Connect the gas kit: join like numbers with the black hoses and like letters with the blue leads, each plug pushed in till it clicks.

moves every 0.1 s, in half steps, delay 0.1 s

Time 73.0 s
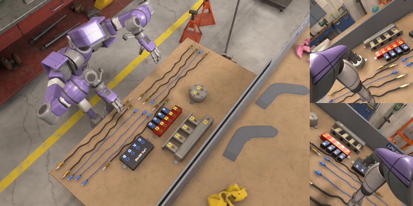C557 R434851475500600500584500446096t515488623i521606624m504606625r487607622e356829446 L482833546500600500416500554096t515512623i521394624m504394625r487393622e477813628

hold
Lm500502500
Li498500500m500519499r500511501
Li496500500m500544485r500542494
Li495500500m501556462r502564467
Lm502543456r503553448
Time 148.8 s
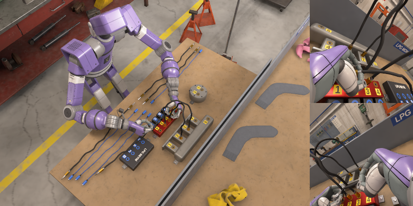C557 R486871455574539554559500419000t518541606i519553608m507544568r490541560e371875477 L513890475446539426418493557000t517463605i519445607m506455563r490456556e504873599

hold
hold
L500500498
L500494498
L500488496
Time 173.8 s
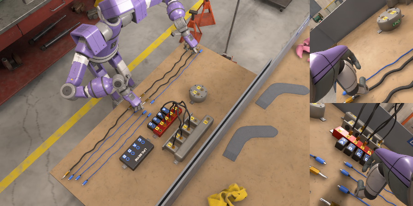C557 R463889496500600500579500439014t517527606i517567608m506544574r490541566e369853497 L551889608500600500422500562013t517473607i517433607m506456574r490460566e509834693

B483536501
B483535500
B485531500
B486529500
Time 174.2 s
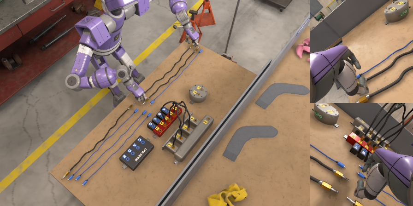C557 R467889512500600500579500439014t517527606i517567608m506544574r490541566e373853514 L555889625500600500422500562013t517473607i517433607m506456574r490460566e513834711

B488525501
B489522501
B492517500
B494512500
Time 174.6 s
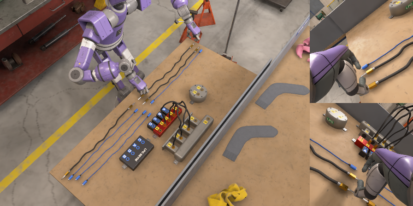C557 R470889524500600500579500439014t517527606i517567608m506544574r490541566e376853526 L557889637500600500421500562013t517473607i517433607m506456574r490460566e515834723

B496508500
hold
hold
R500500498
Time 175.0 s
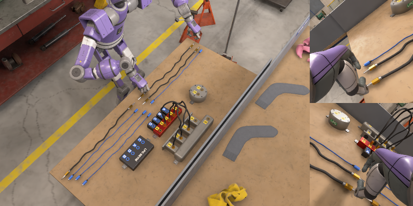C557 R470889527500600500579500439014t517527606i517567608m506544574r490541566e377853531 L558889640500600500421500562013t517473607i517433607m506456574r490460566e516834727

hold
hold
hold
R504526510t500502499i500498499 L492526492t500498499i500502500
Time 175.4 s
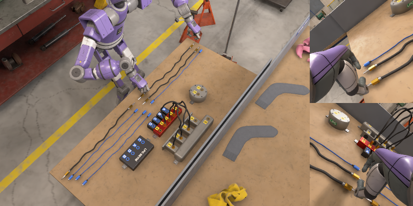C557 R470889527500600500579500439014t517527606i517567608m506544574r490541566e377853530 L558889640500600500421500562013t517473607i517433607m506456574r490460566e516834727

R505554518t501511496i502490496m500500498r500500498 L485554485t500495498i501507498m500500499r500500499
R507572524t500503499i500497499m500500499r500499500 L481574483500498500500t500501500i500502500m499500500r500499500
R507576522t501511496i502490496m500500498r500500498 L483578485t500498499i500504499m500500499r500499500
R503566514t500496502i499504502m500500501r500500501 L488566489t501488495i502511495m500500498r500500498
